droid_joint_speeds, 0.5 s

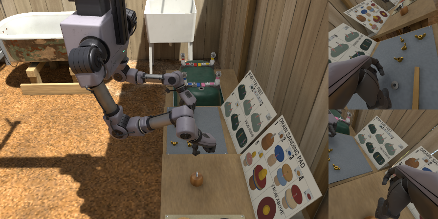R joints 10 -5 107 18 -88 -37, 495 -175 168, 0 0 -100, 76 66 0, 20, tips 15 22 108, 23 71 109, 5 44 74, -11 40 66, -27 38 59. L joints -18 8 112 27 -62 -35, 359 246 45, 0 0 -100, -83 55 0, 21, tips 15 -22 109, 23 -71 110, 5 -44 74, -11 -40 66, -27 -38 59. Torso joints 589. Base. Camera 550 -1112 1111, -19 77 -60, 98 22 -3

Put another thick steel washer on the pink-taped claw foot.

[0.00, 0.00, 0.00, 0.00, 0.00, 0.00, 0.79, 0.000, 0.000, 0.000, 0.000, 0.000, 0.000, 0.000, 0.000, 0.000, 0.000, 0.000, 0.000, 0.000, 0.000, 0.000, -0.01, -0.03, -0.06, -0.01, 0.06, -0.05, 0.78, 0.000, 0.000, 0.000, 0.000, 0.000, 0.000, 0.000, 0.000, 0.000, 0.000, 0.000, 0.000, 0.000, 0.000, 0.000, 0.000, 0.000, 0.000, 0.000]
